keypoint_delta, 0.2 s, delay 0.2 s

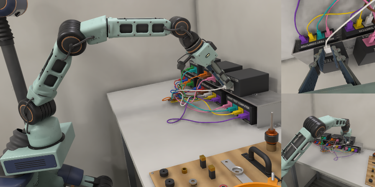R 276 309 934, 57 81 14, -24 0 97, 25. Base. Camera 444, -4 32 95, 99 14 0

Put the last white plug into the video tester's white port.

R455454493511499462491499539 B500500500
